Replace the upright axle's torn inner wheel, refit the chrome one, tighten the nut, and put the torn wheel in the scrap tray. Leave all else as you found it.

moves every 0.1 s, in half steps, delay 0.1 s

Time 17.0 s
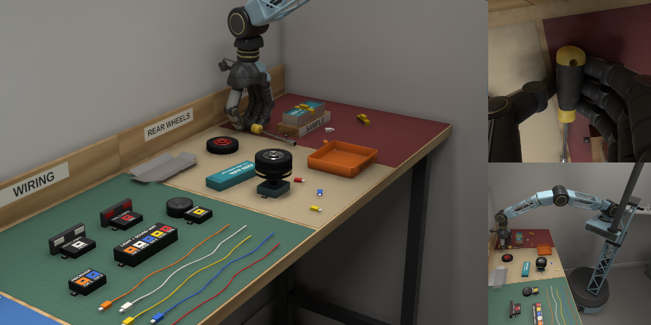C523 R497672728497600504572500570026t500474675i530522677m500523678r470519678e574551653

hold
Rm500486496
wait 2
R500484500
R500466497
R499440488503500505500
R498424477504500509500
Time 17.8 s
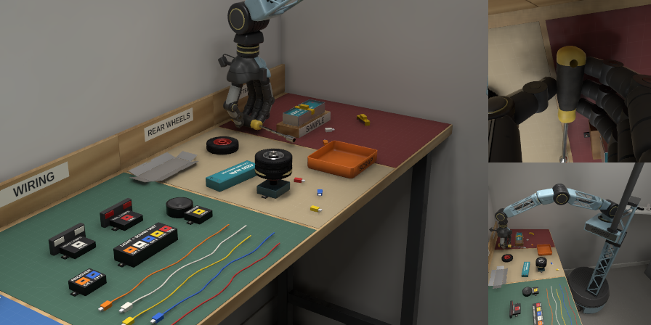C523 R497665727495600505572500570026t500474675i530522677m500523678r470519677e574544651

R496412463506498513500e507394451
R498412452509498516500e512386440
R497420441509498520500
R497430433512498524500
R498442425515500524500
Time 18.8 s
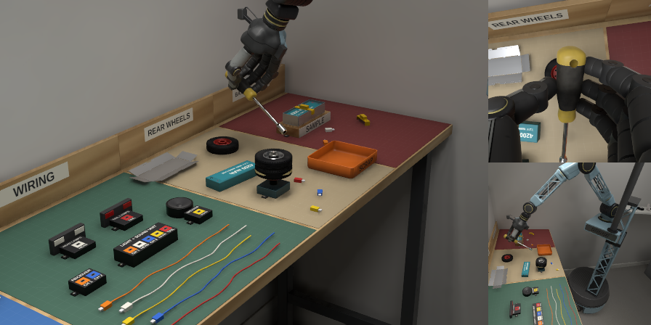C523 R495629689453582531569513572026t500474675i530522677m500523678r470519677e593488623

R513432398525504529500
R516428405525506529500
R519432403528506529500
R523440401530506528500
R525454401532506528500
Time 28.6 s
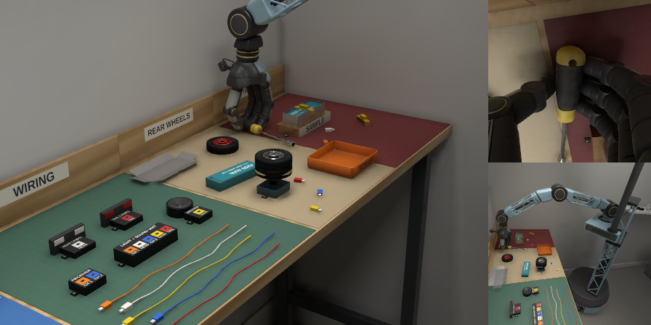C523 R497672728497600504572500569031t500470675i530523678m500524678r470519678e582549665

Rt500497500i500504500m500504500r500505500
Rt500492500i500510500m500508500r500513500
Rt500492500i500510500m500508500r500518500
Rt500495500r500517500
Rt500499500r500512500
Rt500501500
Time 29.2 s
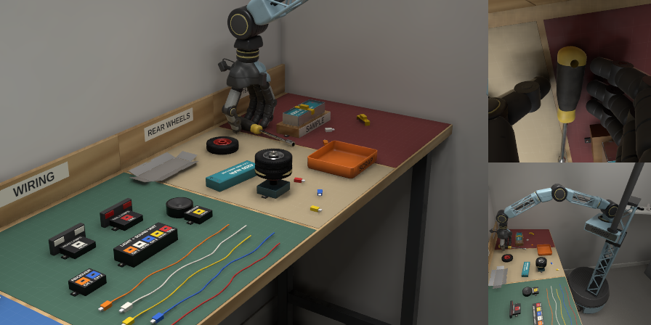C523 R497672728497600504572500569046t500463676i530534678m500533678r470538678e582549664

R500494500
R500480500r500500501
R500456500r500495500
R501426502r500493500
R501404502r500494500
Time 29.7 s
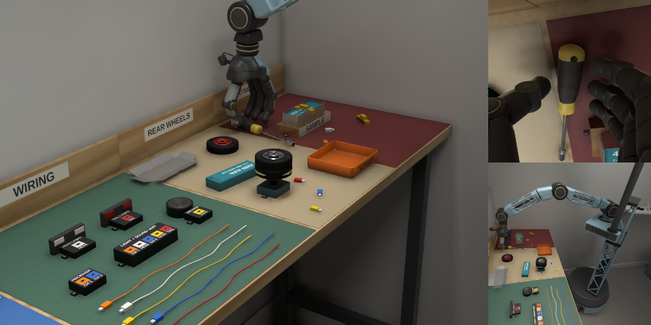C523 R497663728496600504572500569046t500464676i530534678m500533678r470537678e583543664

R502396499
R502408499
R500432500
R500462500
R500484500
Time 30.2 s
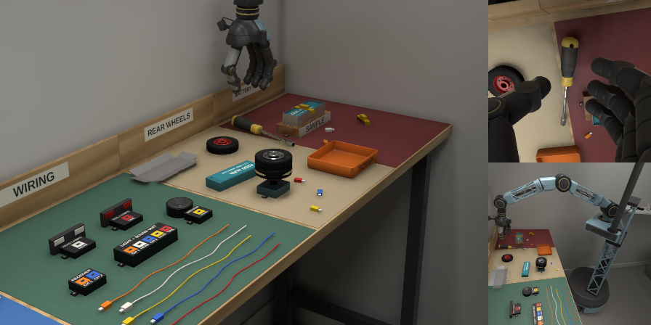C523 R497642728496600504572500569046t500464676i530534678m500533678r470534678e586530661

hold
hold
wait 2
Rt500499501i500502501m500502501r500502501
Rt500487505i500521504m500513504r500519503
Rt500467506i500553500m500533505r500548501
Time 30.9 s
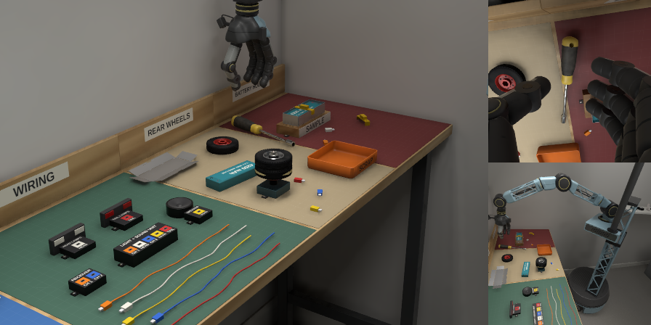C523 R497642728497600504572500569053t500461677i530540680m500537679r470539680e586530661

Rt500455502i500571488m500545501r500567491
Rt500460497i500564478m500543496r500567477
Rt500470494i500534484
Rt500484495i500516489r500519487
Ri500508493r500509493
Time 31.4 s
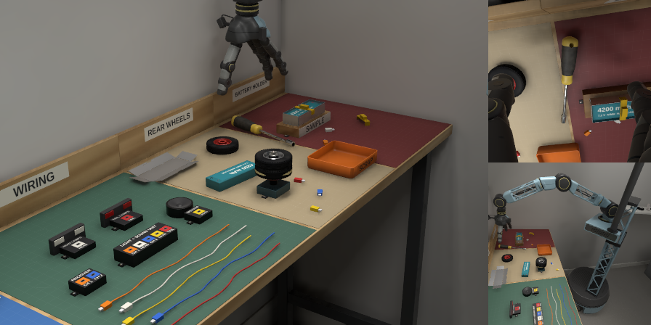C523 R497642728497600504572500569152t500410678i530619662m500590679r470620661e586530661

hold
R501500494500502500500t500501499i500504496m500497500
R503500483500506500500t500505500m500494500
R507498461500512500500t500508500m500491500
R510498431500522500500t500510499m500491499e501448470
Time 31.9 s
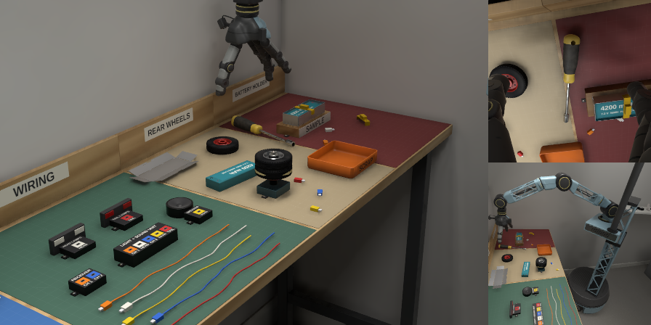C523 R498642724497600504575500566147t500414677i530621661m500584679r470625657e586527659

R512496410499528498500t500510499m500490499e500438456
R515498401499532498500t500508499m500490499
R516498395499534498500t500507500m500490500
R517498392499534498500t500506500m500490500
R515498394497534500500t500507500m500489500
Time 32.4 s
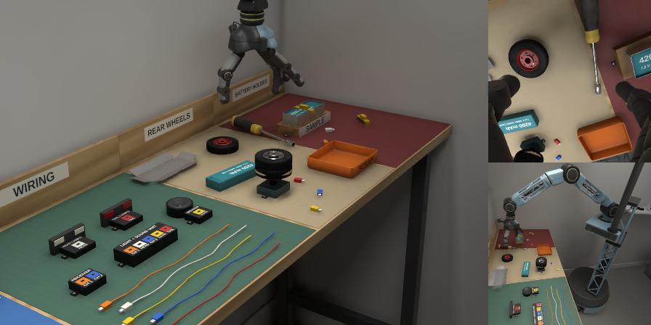C523 R501642697498600504591500541118t500426676i530620661m500567678r470625657e585510644

R515498394496534498500t500507500m500489500
R516500395498534497500t500508499m500489500
R515498394499534498500t500508499m500489500
R515498394499534498500t500509500m500489499
R515498394497534500500t500509500m500488494
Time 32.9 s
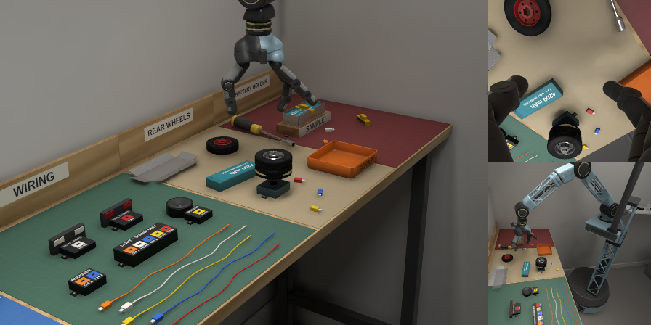C523 R505642668499600503600500509090t500437676i530620661m500550678r470625657e584499625

R516500395497534500500t500509500m500488489
R516500395499534498500t500509500m500489485e504474436
R515498396499532498500t500509500m500491488e503478439
R515498404497530500500t500510496m500491494e503480439
R514500412497528500500t500511491m500490498e501486433
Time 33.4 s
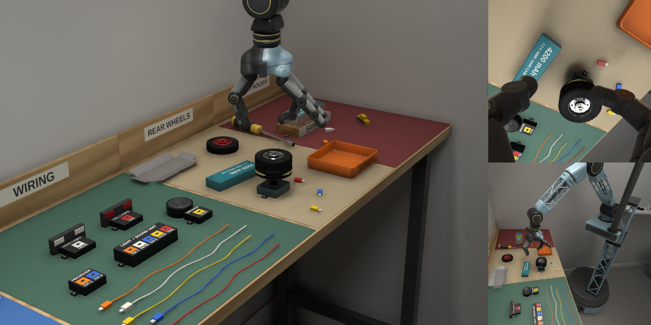C523 R509642641500600501597501477059t500450675i530620661m500532661r470625657e585492607

R511510426497524500500t500511486m500489499e491498425
R509520440499518498500t500510486m500489500e486508424
R506516467500510500500t500510490m500490500e489510449
R502506489t500508495m500495500e496506481
Rt500506499m500496500
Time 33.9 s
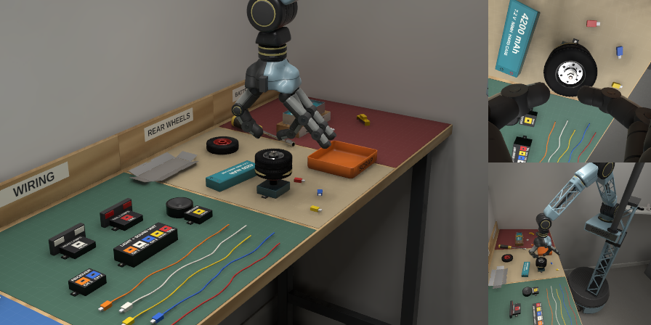C523 R511645628500600500593501464026t500467657i530620661m500517660r470625657e583492592

Rt500505501
Rt500506501m500498500
Rt500508500
hold
Rt500506500
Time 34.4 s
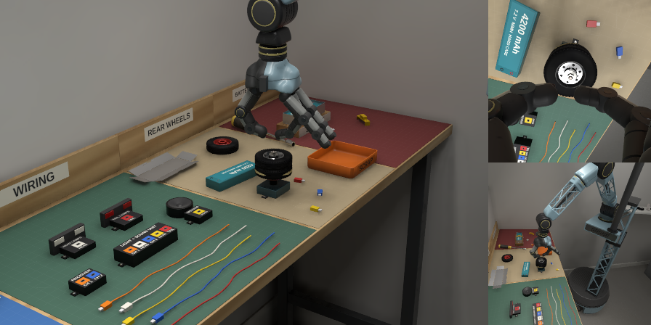C523 R511645628500600500593500464015t500476658i530620661m500515660r470625657e583492592

Rt500505500
Rt500505500
R503510500500498500500t500500499m500498499
R504522499500496500500t500502498i500502498m500495497r500496503e488514494
R504532499500494500500t500502500i500504496m500501500r500501500e482522486
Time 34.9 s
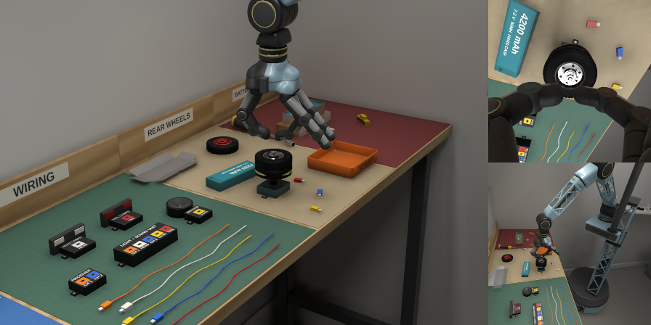C523 R511647628500600500594500465009t500481658i530620661m500513659r470624658e582494592

R503534500500494500500i500503497m500502501r500501499e480526482
R503530500i500503497e481522484
R503522500e485518486
Ri500503497
R502502499i500503497
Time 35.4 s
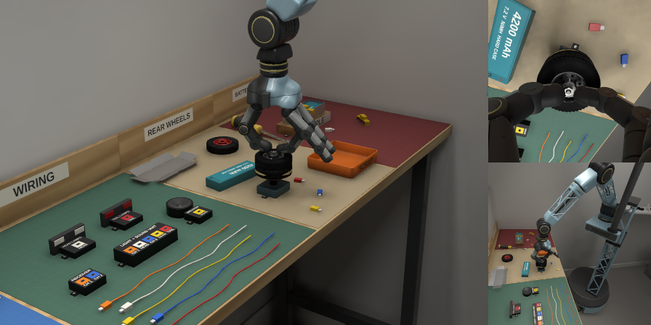C523 R512654628500600500595500468009t500483658i530617663m500515660r470624657e578499588

hold
R500500500t500503500i500508493m500497500
Rt500505500m500495500
Rt500505500m500495500
Rt500499500m500495500
Rt500501499m500498499
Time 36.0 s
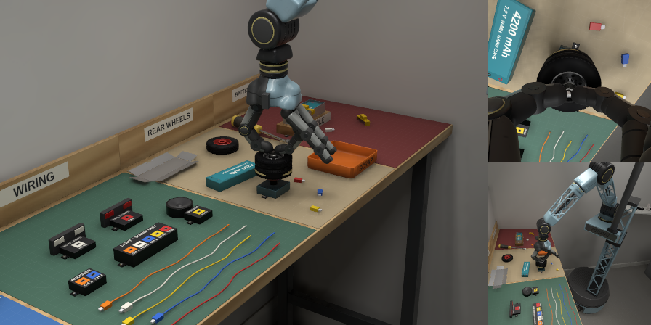C523 R511654628500600500595500468003t500485659i530621660m500511661r470624657e578498588

Rt500503498i500501499m500495497r500496504
Ri500498501m500496497r500493506
Rt500504498i500497503m500495497r500493506
Ri500498502r500494505
Ri500499501r500493505
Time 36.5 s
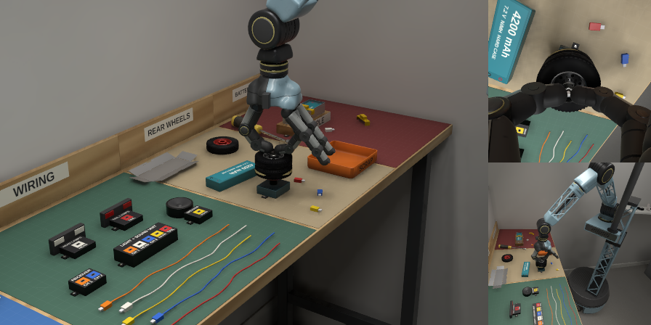C523 R512654628500600500595500468003t500485658i530617664m500511660r470617663e578498588

Rt500505497i500497502m500494496r500493505
R501500502500480500500i500496503m500493496r500493505
R501500502500438500500t500506497i500495503m500492496r500492505
R501500502500406500500i500494504r500493505
R501500502499396498500i500494504r500494503
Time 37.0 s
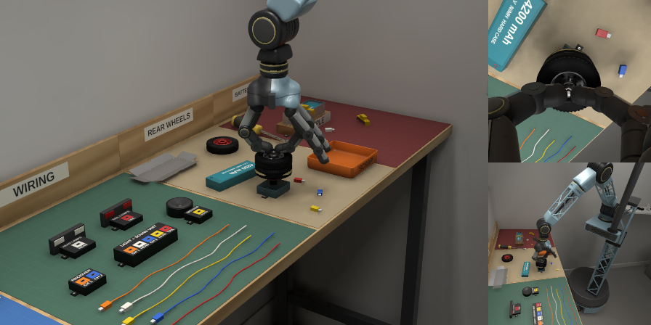C523 R512654628500600500600500508003t500485658i530610668m500511660r470606671e579497593

R500500500499396498500i500493504r500496502
R500500500498396501500
R500500500498394501500i500495503r500496502
R500500500498392501500i500495503r500496502
R500502500500392500500
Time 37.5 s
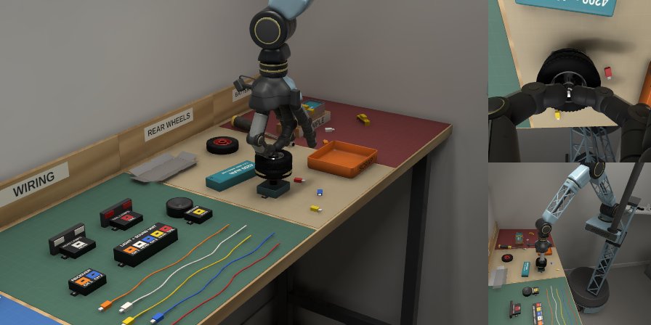C523 R511654628500600500548500588002t500485658i530602674m500511660r470600674e582495608

R500500500500392500500i500498501r500497501
R502500499499390498500
R500502500497392500500r500497501
R500502500497394500500
R502502499498396501500t500505497i500499500r500498501e514510561
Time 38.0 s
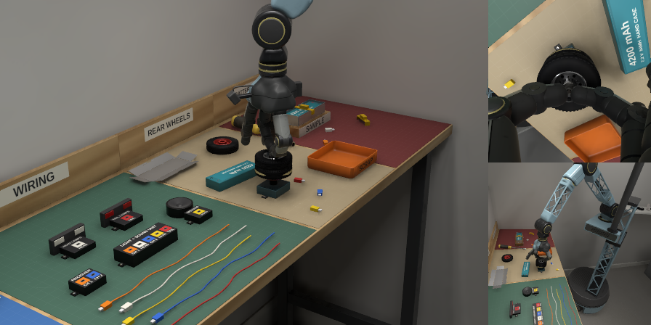C523 R511654628500600500450500587002t500485658i530600675m500511660r470596676e585496622

R502502499498396501500
R502502499498396501500
R502500499500398500500i500497501
R502500499500400500500
R502502499499400498500
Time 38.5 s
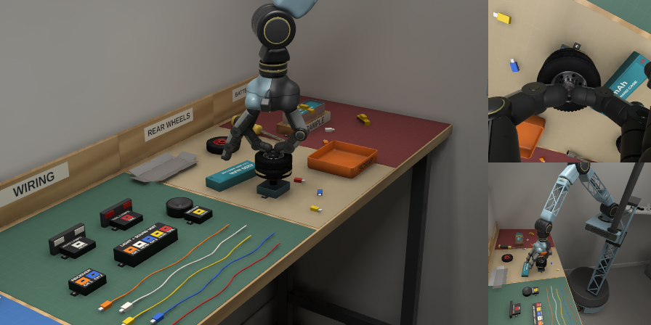C523 R511654628500600501400500508002t500485658i530596676m500511660r470595676e589499636

R502502499499400498500
R502500499498402501500
R502500499498404501500
R502502499500404500500
R502500499500406500500e510530549
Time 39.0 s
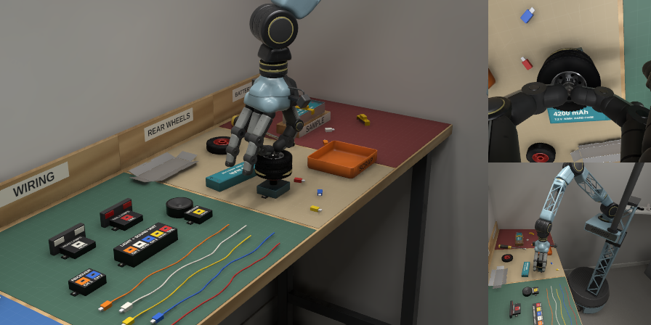C523 R511654628500600500434500425002t500485658i530596676m500511660r470595676e592505649

R502500499500408500500
R500500500500408500500
R500500500500408500500
R500500500499408498500
R500500500499410498500
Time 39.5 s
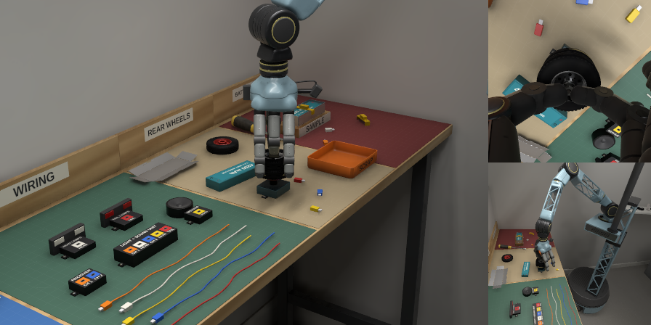C523 R512654628500600500515500401002t500485658i530596676m500511660r470595676e595512660

R500500500500412500500
R500500500498412501500e511532536
R500500500498412501500
R500500500500412500500
R500500500500412500500
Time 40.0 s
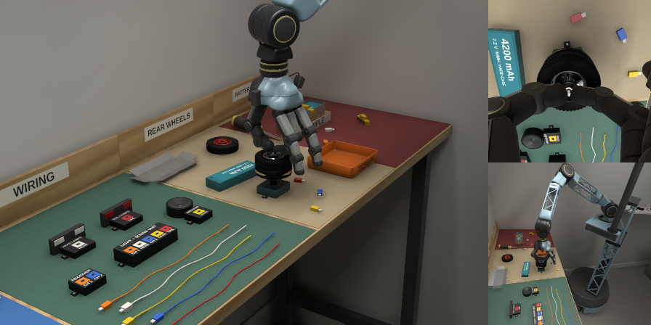C523 R512654628500600500583500445002t500485658i530596676m500511661r470595676e598520669

R500500500500414500500e508532529
R500500500500428500500
R500502500500460500500
hold
hold
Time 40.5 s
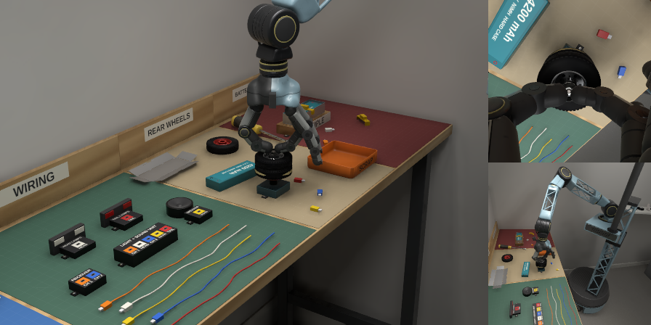C523 R512654628500600500600500492002t500486658i530596676m500511661r470595676e599525673

Rt500504498i500499500m500493496
Rt500502499m500497498
Rt500499500i500501500m500500501
Ri500501500m500501500
Rt500498500
Rm500502500
R500500500t500497500m500503500
Rt500498500m500503500
R500498500500502500500i500508496r500509496
R502498499500530500500i500517490r500517491
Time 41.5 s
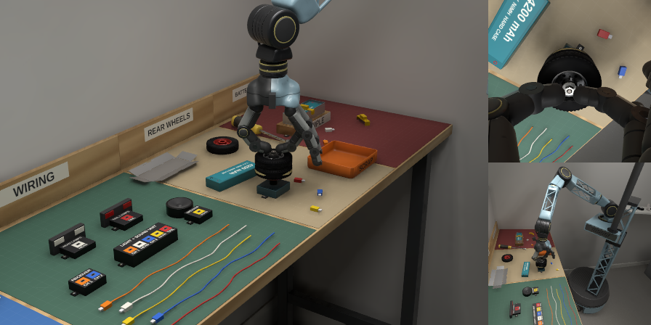C523 R512654628500600500600500491009t500482658i530597675m500515660r470597676e599525673

R502496499500566500500i500519489r500520488
R499494498500584500500i500517488r500519487
R500496500500588500500i500512491r500513490e494472475
R500496500500588500500i500508493r500508493
R502496499500588500500
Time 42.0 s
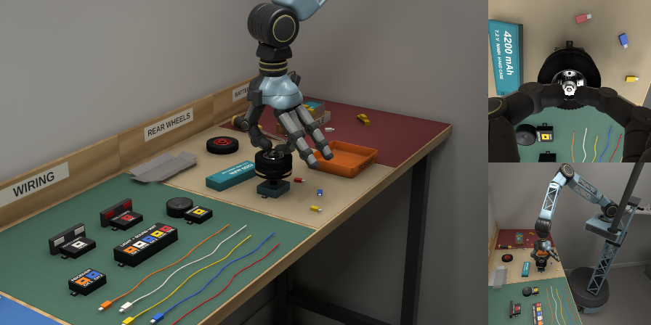C523 R512653628500600500568500427010t500482658i530622659m500515660r470620661e598517667

R500496497500588500500i500502498r500505496e491472470
R500500500500588500500r500503497
R501500502500588500500i500501499r500503497
R500500500500590500500r500505496
R499498498500592500500r500505496e489476464
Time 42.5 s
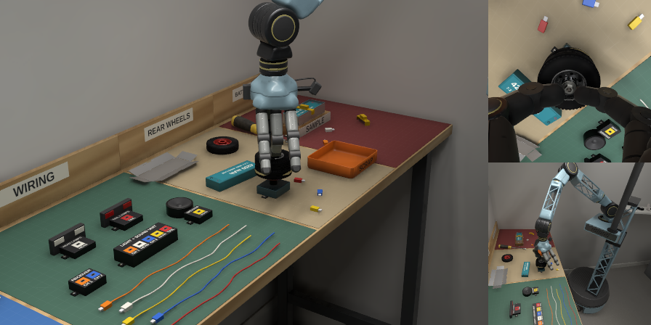C523 R511653628500600500491500400010t500482658i530624657m500515660r470620661e595509657

R500498500502592499500
R500498500500594500500r500503497
R500498500500594500500
R501500502500594500500
R500500500500596500500
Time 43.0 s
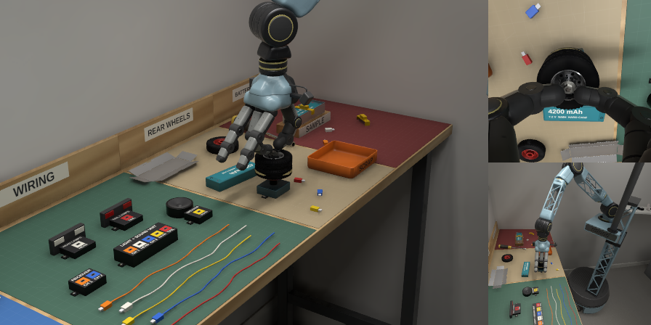C523 R511653628500600500417500444010t500482658i530624657m500515660r470624657e592503646

R500500500500596500500
R500498500500598500500e488484459
R503500500500600500500
R501498502500602500500
R500498500502602499500
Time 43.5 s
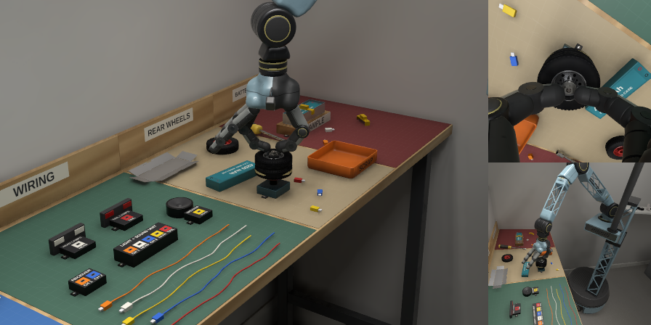C523 R511653628500600500406500534010t500482658i530624657m500515660r470625657e589498634

R502500499502602499500
R501500502500604500500
R501498502500606500500
R503498500502606499500
R502500499502606499500
